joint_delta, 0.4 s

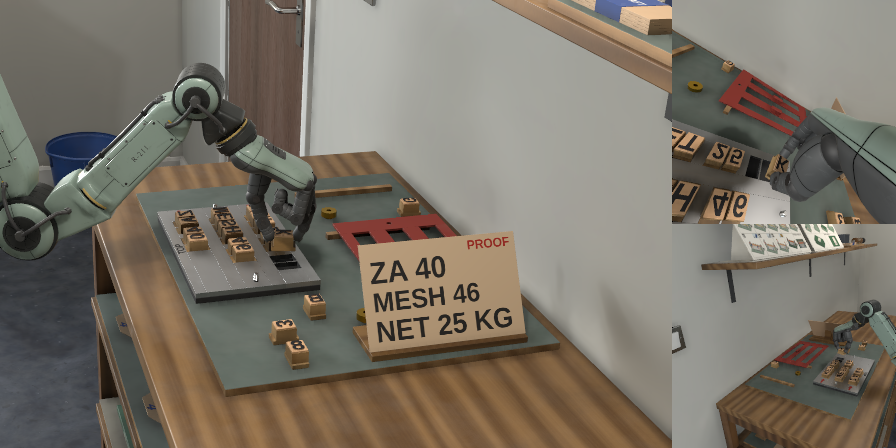R joints 32 13 124 2 -99 -4, 529 -253 93, 2 -2 -100, 88 -47 3, 13, tips 20 34 148, 21 78 150, 8 54 76, -13 52 67. Torso joints 628. Base. Camera -223 -1646 819, 47 78 -41, 87 -50 5

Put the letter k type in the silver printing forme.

R506507478594500403487t501512497i502488497m500500500r500499501 B500500500
